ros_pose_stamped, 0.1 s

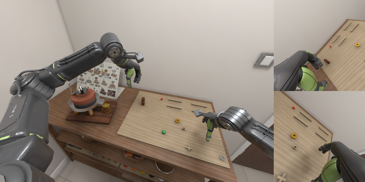R 570 -112 134, 0 -3 -100, 99 11 0, 96, tips 15 -9 124, 24 103 125, 6 103 125, -10 40 66, -21 39 59. L 515 276 329, -1 1 -100, -100 10 1, 40, tips 15 -19 125, 24 -74 125, 6 -74 125, -10 -40 66, -22 -39 59. Base. Head 28 36. Camera 101 37 621, 72 38 -58, 47 -89 0
right_pose: {position: {x: 0.5701, y: -0.1117, z: 0.1344}, orientation: {x: 0.667, y: 0.745, z: -0.013, w: 0.011}}
right_gripper: {position: 0.0960}
right_thumb: {thumb_x: 0.0150, thumb_y: -0.0093, thumb_z: 0.1238}
right_index: {index_x: 0.0237, index_y: 0.1027, index_z: 0.1251}
right_middle: {middle_x: 0.0059, middle_y: 0.1034, middle_z: 0.1254}
right_ring: {ring_x: -0.0098, ring_y: 0.0402, ring_z: 0.0659}
right_little: {little_x: -0.0211, little_y: 0.0395, little_z: 0.0591}
left_pose: {position: {x: 0.5151, y: 0.2761, z: 0.3286}, orientation: {x: 0.672, y: -0.741, z: -0.006, w: 0.000}}
left_gripper: {position: 0.0397}
left_thumb: {thumb_x: 0.0152, thumb_y: -0.0192, thumb_z: 0.1246}
left_index: {index_x: 0.0237, index_y: -0.0743, index_z: 0.1252}
left_middle: {middle_x: 0.0063, middle_y: -0.0737, middle_z: 0.1247}
left_ring: {ring_x: -0.0099, ring_y: -0.0402, ring_z: 0.0660}
left_little: {little_x: -0.0216, little_y: -0.0392, little_z: 0.0593}
base: {forward: 0.0000, left: 0.0000, turn_left: 0.000}
head: {pan: 0.484, tilt: 0.621}

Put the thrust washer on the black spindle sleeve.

right_pose: {position: {x: 0.5704, y: -0.1100, z: 0.1342}, orientation: {x: 0.667, y: 0.745, z: -0.015, w: 0.012}}
right_thumb: {thumb_x: 0.0151, thumb_y: -0.0098, thumb_z: 0.1238}
right_index: {index_x: 0.0239, index_y: 0.1034, index_z: 0.1252}
right_middle: {middle_x: 0.0059, middle_y: 0.1032, middle_z: 0.1254}
right_ring: {ring_x: -0.0099, ring_y: 0.0410, ring_z: 0.0661}
right_little: {little_x: -0.0208, little_y: 0.0395, little_z: 0.0591}
left_pose: {position: {x: 0.5156, y: 0.2778, z: 0.3279}, orientation: {x: 0.672, y: -0.741, z: -0.004, w: 0.001}}
left_thumb: {thumb_x: 0.0150, thumb_y: -0.0191, thumb_z: 0.1243}
left_index: {index_x: 0.0237, index_y: -0.0741, index_z: 0.1251}
left_middle: {middle_x: 0.0063, middle_y: -0.0739, middle_z: 0.1248}
left_ring: {ring_x: -0.0099, ring_y: -0.0401, ring_z: 0.0660}
left_little: {little_x: -0.0212, little_y: -0.0390, little_z: 0.0593}
base: {forward: -0.0176, left: -0.0250, turn_left: -0.069}
